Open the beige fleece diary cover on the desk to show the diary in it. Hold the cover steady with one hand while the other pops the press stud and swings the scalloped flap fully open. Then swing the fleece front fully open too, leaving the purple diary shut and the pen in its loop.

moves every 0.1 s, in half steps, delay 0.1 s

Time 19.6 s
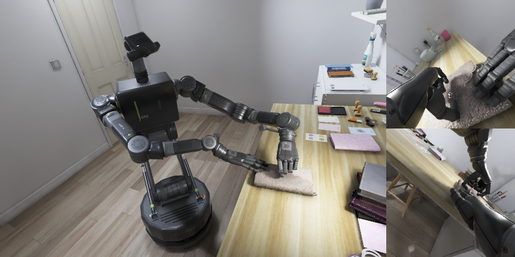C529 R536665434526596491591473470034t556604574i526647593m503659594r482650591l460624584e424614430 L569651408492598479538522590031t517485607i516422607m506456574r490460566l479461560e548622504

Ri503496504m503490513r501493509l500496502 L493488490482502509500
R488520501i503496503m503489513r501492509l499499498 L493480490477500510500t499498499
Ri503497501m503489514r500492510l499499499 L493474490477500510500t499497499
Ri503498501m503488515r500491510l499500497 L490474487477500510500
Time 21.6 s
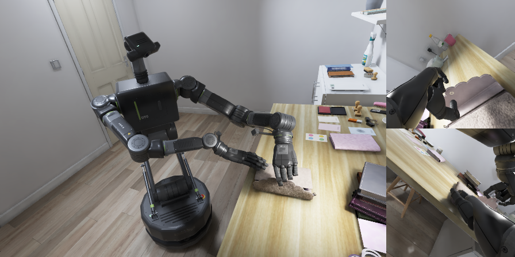C529 R538661433526596491591472470028t556604574i526643597m505650605r483641602l460623585e425612430 L561639385508597476541519589030t516484607i516422607m506456574r490460566l479461560e545619488

R494506499m502486512r499493506 L492506476534494482500
Rr499494505 L494506479534492482500
Rm502486511 L496506481531492482500
Rm501487511r498497502 L494508479530494483500
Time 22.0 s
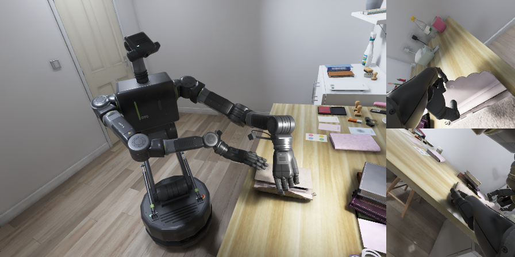C529 R538661433525596492591473470027t556604574i527644597m505648607r483639604l460623585e426611430 L560641381521598501537491592030t516484607i516422607m506456574r490460566l479461560e542610475

Rm501488510r498498501 L492512479527494482500
Rm501489510r498499501 L487522480516496485500
Rm501489509r498500501 L483536480504498489500
R494510499m501490509r498501500 L485544484496500495500
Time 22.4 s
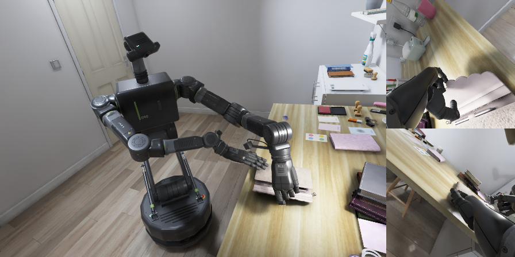C529 R538661433525597492592474469028t556604574i527644597m505649607r483640603l460623585e426611430 L559645377531593517532473591030t516484607i516422607m506456574r490460566l479461560e536604464

Rr498499501 L489546486494502499500
Rm500491508r498501499 L494544489490502503500
Rm500493506r498501498 L496540491488502504500
Rm500494505r498502498 L492524483
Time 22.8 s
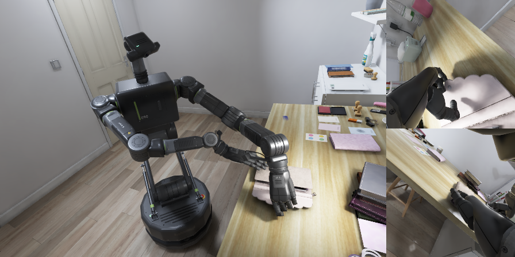C529 R538661433525597492592474469028t556604574i527644597m505650606r482641602l460623585e426611430 L557655374531594512533477592030t516484607i516422607m506456574r490460566l479461560e533608463

R494508499m500493507r499501498 L488506474
Rm499494506r500501498 L485474476502500499500
Rm499495505r501502498 L492448489506500498500
Rm499494506 L501426504510498500500
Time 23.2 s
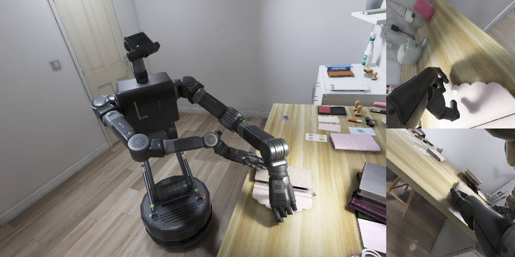C529 R538661433524597492592474469029t556604574i527644597m506651605r481643599l460623585e426611430 L555654369531594511533478592030t516484607i516422607m506456574r490460566l479461560e530607460

Rm498495505 L504424515511498504500
Rm498495505r501500500 L502448513508498504500
Rm498495504
Rm498496504
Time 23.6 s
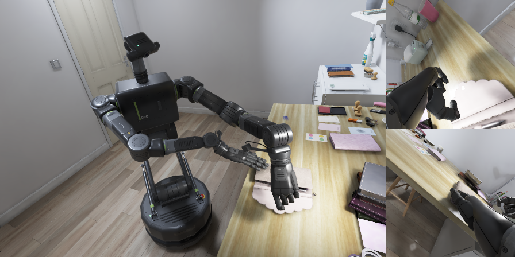C529 R538661434524597493592475469029t556604574i527644597m505652604r482645598l460623585e426611430 L556642372529594517533473591030t516484607i516422607m506456574r490460566l479461560e530599457

hold
Rm498495505
Rm498496505 L498496501
Rm498496504
Lt500501501i500499502
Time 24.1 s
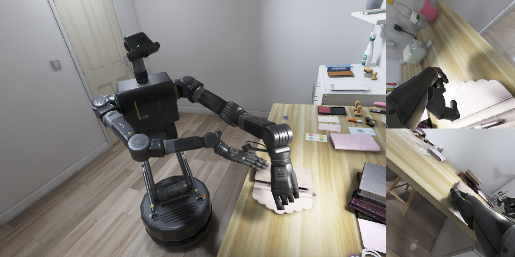C529 R537661434524597493592475469030t556604574i527644597m505653603r482645598l460623585e426611430 L556642372529594518532473591030t516484607i516422607m506456574r490460566l479461560e530599457

Lt501505508i499494510
Rm499497504 Lt502513515i498483516
Rm499496504 Lt498522515i499478514
Rm498497504 Lt498522509i501484507
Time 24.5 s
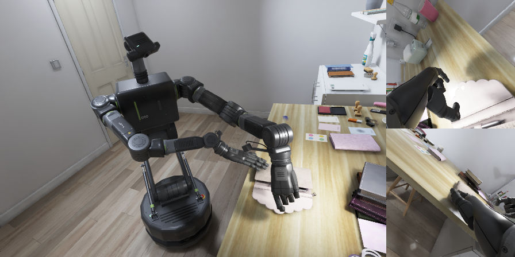C529 R537661434524597493592475469030t556604574i527644597m504653602r482645598l460623585e426611430 L556642371529594518533473591045t518492618i514409621m506456574r490460566l479461560e530599457

Lt499515502i501493501
Lt500506500i501496499
Rm499497503 Lt499503499
Rm499496504
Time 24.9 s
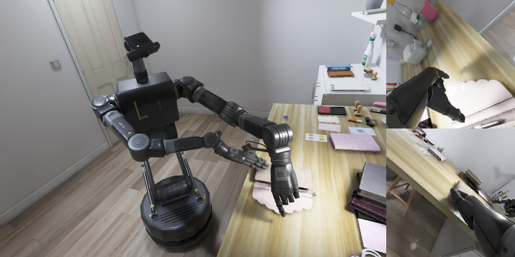C529 R537662434524597493592475469030t556604574i527644597m504653602r482645598l460623585e426611430 L556642371529594518533473591070t516511623i515396624m506456574r490460566l479461560e530599457

R498496497 L498494507501500502500t500495501i500509501
R500484497 L499488516504502502500t500489502i500511502
R500470497501502504500 L499480528505504504500t500485501i500511501
R496452501m499498501 L498476541508504504500i500511500
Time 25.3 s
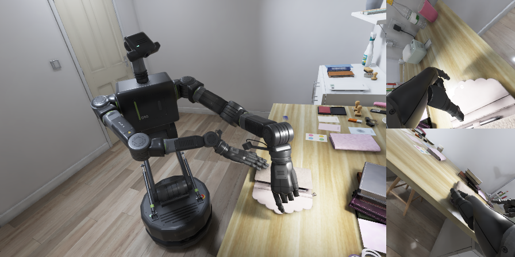C529 R538660433522597493592476469029t556604574i527644597m504651605r482645598l460623585e426610430 L556641373528594519534472590060t515506624i515404625m506456574r490460566l479461560e531599457

R474446509m500502498 L495476549508504504500i500512500e530506530
R438454517m501504496 L490480550508506504500i500512500e530508533
R409464519 L486488551509506506500t500499498i500512500
R394466515e420506447 L483496550509504506500t500493500i500511500
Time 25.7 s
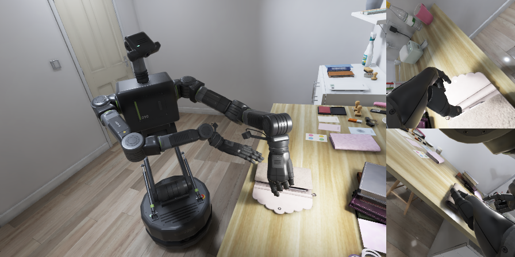C529 R527650436522597493592477468030t556604574i527644597m504653603r482645598l460623585e418606421 L555637384526594524539468586043t515496624i515420626m506456574r490460566l479461560e538602465

R389468506e416504451 L482500549509504506500t500488500i500505500
R386474495e410500453 L479504548509504506500t500489500i500504500
R388478481e405492457 L478510547509506506500t500490500
R390482467e400488463 L476514545509506506500t500498500i500506499
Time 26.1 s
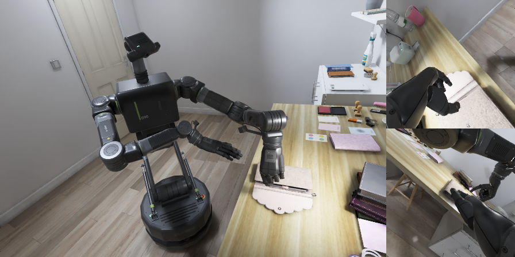C529 R507645436522597493592477468030t556604574i527644597m504653602r482645598l460623585e404607414 L551638393524593528542464583028t515485624i515426626m506456574r490460566l479461560e541605470

R398488457 L476516541511504504500t501486498i502518496m500500498r500500498l500500498
R408494451 L476518538509504506500t500498500i499500500m500500501r501500500l500501500
R424496452 L478516531508504504500t501490498i501505499m500500499r500500499l500500499
R443498458 L484514525t500503501i499490502m500500501r500500501l500500501
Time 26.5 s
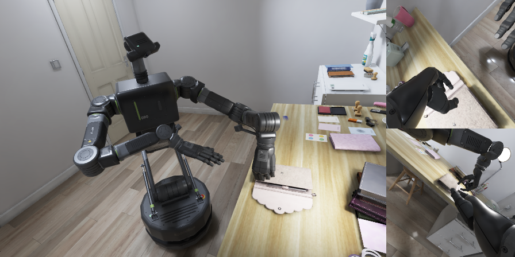C529 R487643426522597493592477468030t556604574i527644597m504653602r482645598l460623585e383604407 L547642402521592533546461579016t515476624i516435624m506457574r490460565l478461559e543609476

R463500470 L489508516504502502500i499494501
Lm500500501
hold
R498498501 Lt500501500
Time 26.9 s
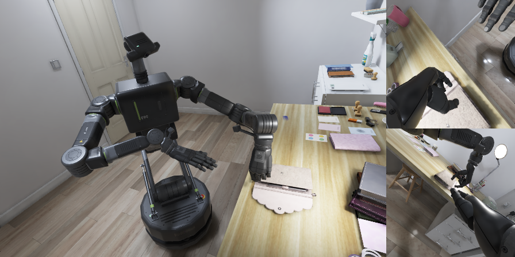C529 R481643422521597493592477468030t556604574i527644597m504653602r482645598l460623585e373602406 L545644404521591535548459578021t515478625i515428626m506457574r490460566l478461560e543611478

hold
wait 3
R497496502
hold
hold
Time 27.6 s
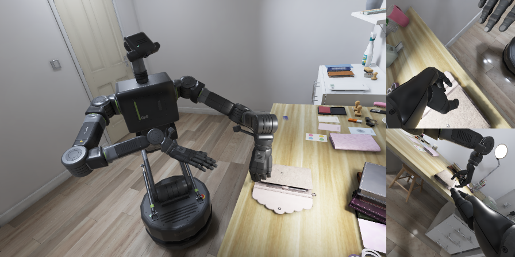C529 R481643422521597493592478468030t556604574i527644597m504653602r482645598l460623585e373602406 L545644404521591535548459578022t515479625i515428626m506457574r490460566l478461560e543611478

R497498500
hold
L497500502
L497518510
L498536514499500498500
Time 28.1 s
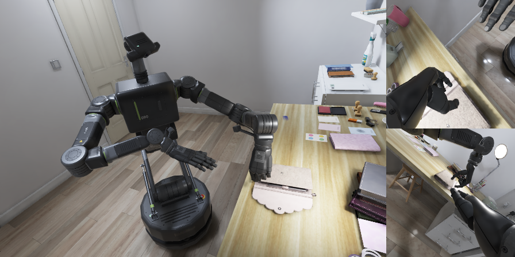C529 R481643422521597493592478468030t556604574i527644597m504653602r482645598l460623585e373602406 L545644404521591535548459578022t515479625i515428626m506457574r490460566l478461560e543612479

L502536516
L505524516
L504510519
L506500521
